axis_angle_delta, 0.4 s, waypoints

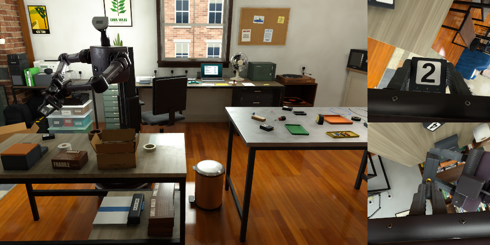R 501 -136 213, 68 59 -44, -55 80 24, 9. L 552 -71 161, 71 -30 -64, 63 -14 77, 54. Base. Camera 1158 1778 710, -70 -63 -34, -67 74 1

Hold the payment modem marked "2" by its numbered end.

right position: -0.3 -0.3 0.1; rotation: 0.68 0.59 -0.44 55.5; gripper: 0.0
left position: -0.2 -0.1 0.1; rotation: -0.91 -0.39 -0.16 0.5; gripper: 4.4
base: 0.0 0.0 0.0
